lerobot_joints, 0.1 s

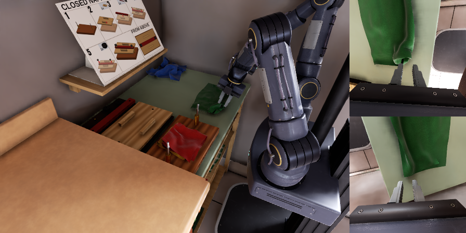R joints -27 3 -53 126 -24 30 -94, 351 -368 71, 25 -6 -97, 96 -9 26, 22. L joints -49 44 7 102 -38 49 -15, 355 -115 72, 24 -1 -97, -96 10 -24, 22. Torso joints 437. Base. Camera 161 797 680, 35 -71 -61, -89 -45 1
{"right_j1.pos": -26.9, "right_j2.pos": 3.2, "right_j3.pos": -53.3, "right_j4.pos": 126.1, "right_j5.pos": -23.5, "right_j6.pos": 29.9, "right_j7.pos": -94.4, "right_grip.pos": 20, "left_j1.pos": -48.8, "left_j2.pos": 43.6, "left_j3.pos": 6.9, "left_j4.pos": 102.5, "left_j5.pos": -38.3, "left_j6.pos": 48.7, "left_j7.pos": -14.8, "left_grip.pos": 20, "t1.pos": 437.0, "forward.pos": 0.0, "left.pos": 0.0, "turn_left.pos": 0.0}

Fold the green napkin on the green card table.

{"right_j1.pos": -28.4, "right_j2.pos": 3.8, "right_j3.pos": -53.0, "right_j4.pos": 125.8, "right_j5.pos": -23.3, "right_j6.pos": 31.5, "right_j7.pos": -85.5, "right_grip.pos": 27, "left_j1.pos": -44.4, "left_j2.pos": 45.6, "left_j3.pos": 10.0, "left_j4.pos": 97.8, "left_j5.pos": -37.5, "left_j6.pos": 51.2, "left_j7.pos": -25.6, "left_grip.pos": 27, "t1.pos": 437.0, "forward.pos": 0.0, "left.pos": 0.0, "turn_left.pos": 0.0}
